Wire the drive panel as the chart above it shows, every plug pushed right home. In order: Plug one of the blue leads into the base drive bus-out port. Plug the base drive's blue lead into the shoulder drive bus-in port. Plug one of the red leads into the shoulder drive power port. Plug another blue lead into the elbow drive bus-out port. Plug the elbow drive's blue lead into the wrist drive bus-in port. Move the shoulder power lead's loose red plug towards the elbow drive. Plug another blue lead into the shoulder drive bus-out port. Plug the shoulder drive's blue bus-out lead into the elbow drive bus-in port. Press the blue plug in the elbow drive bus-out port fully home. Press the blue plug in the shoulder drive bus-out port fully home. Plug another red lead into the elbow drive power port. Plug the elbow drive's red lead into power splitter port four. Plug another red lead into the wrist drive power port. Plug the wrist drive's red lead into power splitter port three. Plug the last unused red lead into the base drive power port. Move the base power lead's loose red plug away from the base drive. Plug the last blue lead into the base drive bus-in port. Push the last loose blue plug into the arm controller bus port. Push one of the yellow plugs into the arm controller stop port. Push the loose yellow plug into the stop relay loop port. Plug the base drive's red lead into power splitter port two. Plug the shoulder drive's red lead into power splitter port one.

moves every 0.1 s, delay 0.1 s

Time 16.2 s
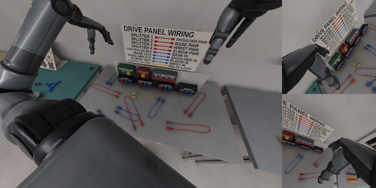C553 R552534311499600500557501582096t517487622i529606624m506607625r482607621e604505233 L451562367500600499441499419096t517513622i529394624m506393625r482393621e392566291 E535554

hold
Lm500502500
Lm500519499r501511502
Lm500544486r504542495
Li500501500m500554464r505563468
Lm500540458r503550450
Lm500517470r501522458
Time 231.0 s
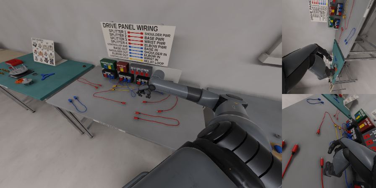C544 R508633376511599496414511550016t517524608i526569609m506544575r487540566e594580310 L356580276430563534470517406016t517476623i525431625m506456575r487460566e401542151 E469544

R498500499505465502500
R498501500505465502500
R498501500505464503500
R498502500504464504500
R498502500503464504500
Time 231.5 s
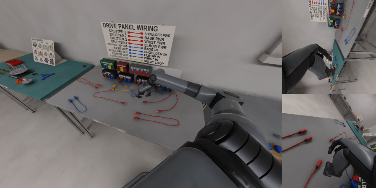C544 R507633376503599512401505487016t517524608i526569609m506544575r487540566e591579313 L356580276430563534470517406016t517476623i525431625m506456575r487460566e401542151 E469544

R499502501503464504500
R500503501502464505500
R500504501501464505500
R500505501501465505500
R500505502500465505500
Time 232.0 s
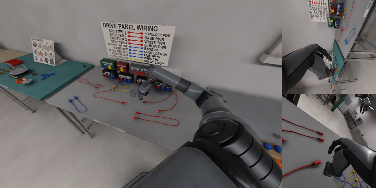C544 R506635376485598512430498428016t517524608i526569609m506544575r487540566e580583319 L356580276430563534470517406016t517476623i525431625m506456575r487460566e401542151 E469544

R500506502499467504500
R500507502499471504500
R501505501499482502500
hold
hold
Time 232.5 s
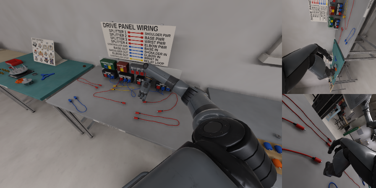C544 R506638376474597500471492405016t517524608i526569609m506544575r487540566e565583326 L356580275430563534470517406016t517476623i525431625m506456575r487460566e401542150 E469544

hold
hold
R505510500499501500500t500501500i500499500
R510519500497502500500t501504499i500496498m500500499r500500499
R511524500496503500500t500501500i500499500m500500501r500500501
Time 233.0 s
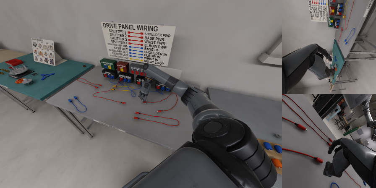C544 R507640376474597500470492405015t517524608i526568609m506544575r487540566e565584326 L356580276430563534470517406016t517476623i525431625m506456575r487460566e401542151 E469544

R508523500497502500500t500503499i500497499m500500499r500500499
R504519500t500500501i500500501m500500501r500500501
R501514500t500501500i500498500m500499500
R500507500t500504499i499496499m500500498r500500498
Rt499500500i500501500m500501500r500501500
